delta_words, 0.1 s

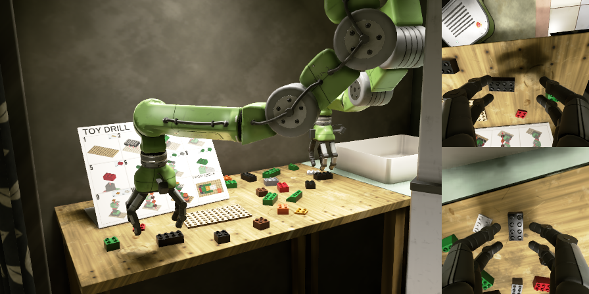R 361 372 1439, 0 100 0, 26 0 -97, 47, tips 18 -32 147, 18 31 147, -18 31 147, -18 -32 147. L -165 359 895, -5 99 12, -94 0 -35, 80, tips 18 48 147, 18 -47 146, -18 -47 146, -18 48 146. Base. Camera 427, -1 20 98, 100 4 0

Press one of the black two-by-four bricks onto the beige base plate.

R right 4 tipaway 0 open 1t500500500i500500500m500500500 L right 0 open 1t500500500i500500500m500500500r500500500 B500500500
